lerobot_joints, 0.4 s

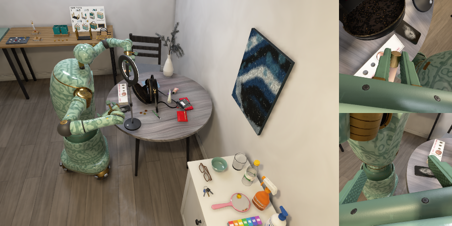R joints 87 113 -67 118 -58 127 -157, 253 -351 295, -30 88 -37, 86 41 30, 110. L joints 118 48 -81 106 -86 96 -25, 485 123 275, -8 -52 -85, -82 -45 35, 18. Torso joints 191. Base. Camera 279 -1529 1306, 25 69 -68, 95 -29 5
{"right_j1.pos": 86.9, "right_j2.pos": 113.5, "right_j3.pos": -67.3, "right_j4.pos": 118.4, "right_j5.pos": -57.8, "right_j6.pos": 127.2, "right_j7.pos": -157.5, "right_grip.pos": 100, "left_j1.pos": 117.9, "left_j2.pos": 48.4, "left_j3.pos": -81.0, "left_j4.pos": 105.9, "left_j5.pos": -86.3, "left_j6.pos": 96.0, "left_j7.pos": -25.2, "left_grip.pos": 16, "t1.pos": 191.1, "forward.pos": 0.0, "left.pos": 0.0, "turn_left.pos": 0.0}

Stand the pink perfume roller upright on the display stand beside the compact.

{"right_j1.pos": 86.9, "right_j2.pos": 113.5, "right_j3.pos": -67.3, "right_j4.pos": 118.4, "right_j5.pos": -57.9, "right_j6.pos": 127.2, "right_j7.pos": -157.5, "right_grip.pos": 100, "left_j1.pos": 108.7, "left_j2.pos": 60.9, "left_j3.pos": -74.7, "left_j4.pos": 111.2, "left_j5.pos": -74.7, "left_j6.pos": 90.9, "left_j7.pos": -43.2, "left_grip.pos": 11, "t1.pos": 191.1, "forward.pos": 0.1, "left.pos": -0.1, "turn_left.pos": 0.0}
